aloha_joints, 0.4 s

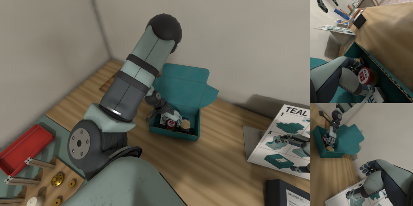R joints 141 60 42 121 21 -15 -79, 464 -146 243, 14 22 -96, 49 83 26, 66, tips 12 0 105, 18 79 106, 3 78 105, -11 79 103. L joints 122 9 -30 130 -58 9 -87, 362 216 48, 0 -1 -100, -57 82 -1, 54, tips 12 -6 105, 18 -73 106, 3 -72 105, -11 -73 103. Torso joints 724. Base. Head 48 54. Camera 103 53 647, 39 43 -81, 74 -67 0
[2.134, 0.160, -0.525, 2.272, -1.020, 0.157, -1.513, 0.67, 0.012, -0.006, 0.105, 0.018, -0.073, 0.106, 0.003, -0.072, 0.105, -0.011, -0.073, 0.103, 2.454, 1.045, 0.724, 2.119, 0.370, -0.270, -1.382, 0.82, 0.012, 0.000, 0.105, 0.018, 0.079, 0.106, 0.003, 0.078, 0.105, -0.011, 0.079, 0.103, 0.724, 0.000, 0.000, 0.000, 0.832, 0.951]

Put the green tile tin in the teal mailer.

[2.215, 0.136, -0.557, 2.312, -1.019, 0.111, -1.494, 0.68, 0.013, -0.005, 0.104, 0.018, -0.072, 0.106, 0.003, -0.072, 0.105, -0.011, -0.073, 0.103, 2.456, 1.048, 0.724, 2.122, 0.371, -0.269, -1.383, 0.81, 0.013, 0.000, 0.105, 0.018, 0.079, 0.106, 0.003, 0.078, 0.105, -0.011, 0.079, 0.103, 0.725, 0.000, 0.000, 0.000, 0.831, 0.951]
